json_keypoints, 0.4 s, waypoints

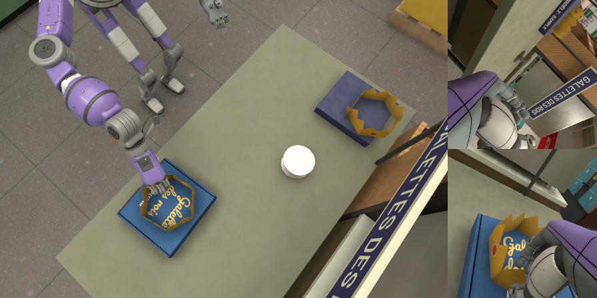R 694 -462 107, 8 -1 -100, 92 -38 8, 24, tips 16 27 124, 21 67 125, 4 66 125, -13 66 122. L 452 101 168, 50 -39 77, -74 29 62, 24, tips 15 -27 125, 21 -67 126, 4 -66 125, -12 -67 122. Base. Camera 982 -502 1018, -21 24 -95, 76 65 0
{"right": {"points": [684.9, -460.7, 226.2, 673.6, -453.9, 104.9, 714.5, -470.7, 108.2], "thumb": [15.5, 27.0, 124.0], "index": [21.3, 66.8, 125.3], "middle": [4.2, 65.9, 125.2], "ring": [-12.7, 66.0, 121.6]}, "left": {"points": [391.9, 148.4, 75.4, 435.4, 107.8, 181.9, 467.7, 95.2, 154.9], "thumb": [14.9, -27.4, 124.6], "index": [21.1, -66.8, 126.0], "middle": [4.0, -66.0, 125.3], "ring": [-12.0, -66.7, 121.8]}, "base": [0.0, 0.0, 0.000]}

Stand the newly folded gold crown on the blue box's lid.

{"right": {"points": [684.9, -460.7, 234.2, 673.6, -453.9, 112.9, 714.5, -470.7, 116.2], "thumb": [15.5, 28.1, 124.0], "index": [21.2, 67.2, 125.2], "middle": [4.2, 66.1, 125.2], "ring": [-12.9, 66.9, 121.6]}, "left": {"points": [392.2, 148.1, 74.6, 434.4, 107.5, 181.6, 467.0, 94.9, 154.9], "thumb": [14.8, -27.6, 124.6], "index": [21.2, -67.3, 126.1], "middle": [4.1, -66.1, 125.3], "ring": [-11.9, -65.8, 121.9]}, "base": [-0.1, 0.1, 0.000]}
